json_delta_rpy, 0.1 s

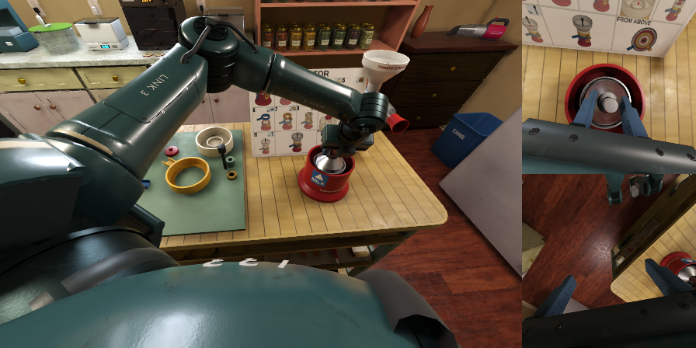R 345 -235 363, 0 0 -100, 0 100 0, 110. L 578 78 143, 43 21 -88, 44 -90 0, 36. Base. Head 31 48. Camera 97 40 527, 58 34 -74, 51 -86 0

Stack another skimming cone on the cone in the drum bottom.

{"left": {"grip": 0.38}}
